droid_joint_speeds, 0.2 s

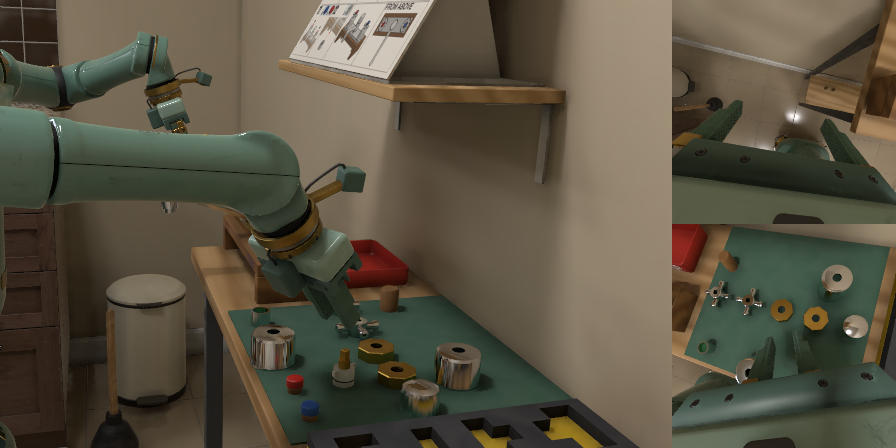R joints 110 84 -104 102 -98 57 -29, 549 -432 77, 50 28 -82, 47 -88 0, 26. L joints 72 68 -48 129 113 -117 -87, 473 308 120, 34 0 -94, 0 -100 0, 110. Torso joints 228. Base. Camera 298 -1183 385, 30 92 -25, 95 -30 4

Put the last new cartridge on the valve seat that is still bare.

[-0.10, 0.00, 0.02, -0.34, 0.33, -0.01, -0.49, 0.76, 0.00, 0.00, 0.00, 0.00, 0.00, 0.00, 0.00, 0.00, 0.000, 0.000, 0.000, 0.00]
